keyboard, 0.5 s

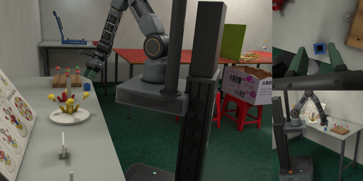R -250 313 1225, -41 84 -36, -64 1 77, 44. Base. Camera 394, 1 30 95, 100 -5 0

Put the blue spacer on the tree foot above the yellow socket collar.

> a3 f34 e1
